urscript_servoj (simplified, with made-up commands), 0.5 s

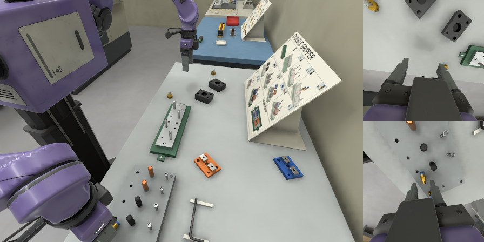R joints 140 75 27 120 -62 -86 -10, 418 -354 68, 0 0 -100, 96 -30 0, 34. L joints 157 7 -13 119 9 -43 -2, 427 343 122, 0 0 -100, 0 -100 0, 76. Torso joints 771. Base. Camera 606 -409 471, -20 71 -68, 96 27 0
right: servoj([2.4438, 1.3126, 0.4703, 2.0858, -1.0785, -1.5025, -0.1822])
right: rq_move(163)
left: servoj([2.7436, 0.1256, -0.2349, 2.0804, 0.1581, -0.7456, -0.0410])
left: rq_move(49)
set_torso([0.771])
set_base([0.000, 0.000, 0.0000])

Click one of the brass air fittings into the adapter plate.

right: servoj([2.3577, 1.2709, 0.4587, 2.0628, -1.1499, -1.3820, -0.1843])
set_base([0.000, 0.000, -0.0002])
